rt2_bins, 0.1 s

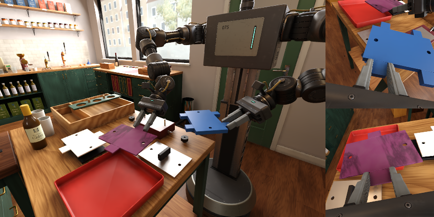R 702 -115 108, 81 14 -56, 17 -99 0, 39. L 508 137 127, 61 -57 -55, -69 -73 0, 27. Camera 1011 280 382, -68 -62 -38, -67 74 -2

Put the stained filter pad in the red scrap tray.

0 145 134 124 128 128 131 255 128 128 128 128 128 128 254
